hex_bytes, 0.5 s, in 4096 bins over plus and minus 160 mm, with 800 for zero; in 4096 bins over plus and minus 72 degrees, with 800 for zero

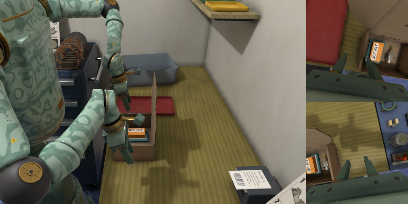R -57 566 597, 35 94 2, 6 0 -100, 40. L -93 590 944, 27 96 0, 3 -1 -100, 55. Base. Camera 1507, 2 52 85, 100 -3 0

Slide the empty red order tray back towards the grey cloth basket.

800800800800800800A325324C68D47FDA467FAC4A800800800
